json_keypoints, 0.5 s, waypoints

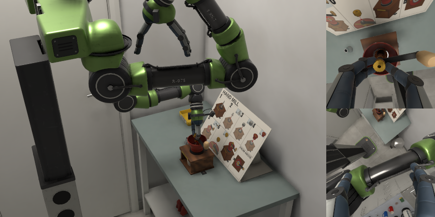R 246 -233 1625, 5 1 -100, 84 -54 4, 126, tips 0 -75 146, 12 74 147, -12 74 147. L 558 157 962, 2 5 -100, -30 -95 -6, 16, tips 0 16 144, 12 -18 146, -12 -16 146. Base. Camera -143 -1225 2103, 30 79 -54, 92 -38 -4
{"right": {"points": [239.5, -234.6, 1744.9, 184.7, -193.4, 1622.3, 307.5, -272.4, 1627.9], "thumb": [0.0, -74.9, 145.6], "index": [11.5, 73.6, 146.7], "middle": [-11.5, 73.6, 146.7]}, "left": {"points": [554.9, 151.1, 1082.2, 552.4, 140.2, 961.4, 563.1, 174.6, 963.5], "thumb": [0.0, 16.2, 144.1], "index": [11.5, -17.9, 146.1], "middle": [-11.5, -16.1, 145.6]}, "base": [0.0, 0.0, 0.000]}

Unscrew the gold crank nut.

{"right": {"points": [238.6, -234.4, 1745.0, 183.8, -193.2, 1622.4, 306.6, -272.2, 1628.0]}, "left": {"points": [564.8, 153.2, 1082.7, 568.0, 151.0, 962.3, 551.6, 164.7, 963.5], "thumb": [0.0, -15.5, 125.5], "index": [11.5, 9.0, 133.2], "middle": [-11.5, 9.3, 133.9]}, "base": [0.0, 0.1, 0.000]}
